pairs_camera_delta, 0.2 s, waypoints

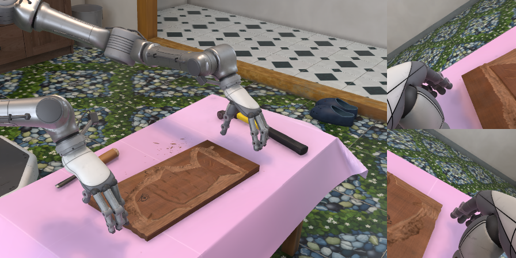R -195 175 1045, 3 85 52, 71 35 -61, 104, tips 9 -10 133, 25 112 135, 7 113 135, -11 113 131. L 131 27 1348, -9 91 40, -79 -31 54, 104, tips 9 10 133, 25 -113 135, 7 -113 136, -12 -114 131. Camera 704, 3 -88 -47

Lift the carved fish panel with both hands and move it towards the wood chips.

R: position x=+3 y=+19 z=+13 rotation rx=-0.1 ry=-0.1 rz=+0.0 | L: position x=-5 y=+22 z=+7 rotation rx=+0.0 ry=+0.0 rz=+0.0 thumb thumb_x=+0 thumb_y=+0 thumb_z=+1 index index_x=+0 index_y=+0 index_z=+0 middle middle_x=+0 middle_y=+0 middle_z=+0 ring ring_x=+0 ring_y=+1 ring_z=+0
